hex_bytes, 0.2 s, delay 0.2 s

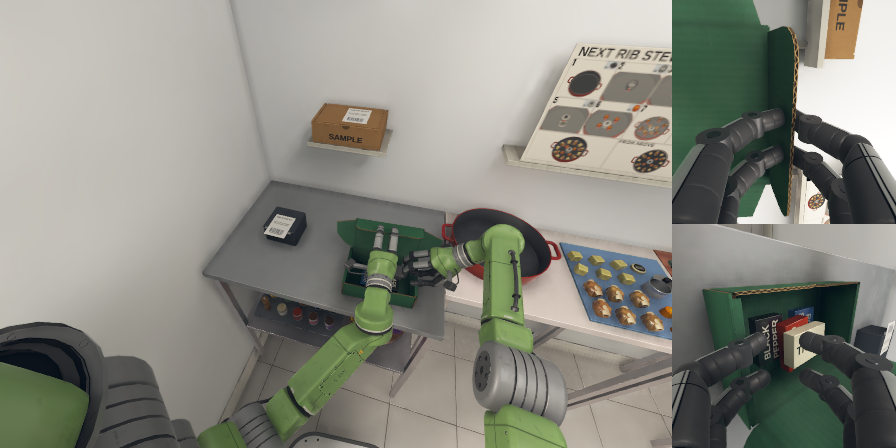R 217 655 429, -65 74 16, -73 -67 16, 26, tips 19 -21 147, 18 21 147, -18 21 147, -18 -21 146. L 139 533 481, 23 -6 97, -1 -100 -5, 0, tips 18 7 147, 18 -6 146, -18 -6 146, -18 8 146. Base. Camera 751, 0 72 69, 100 0 0

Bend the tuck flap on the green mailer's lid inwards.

800800800800800800CA38008008008008008008008008008008008008047627F87178207EEFFF80080E80E8007E581B8007D881B80081B81A800800800
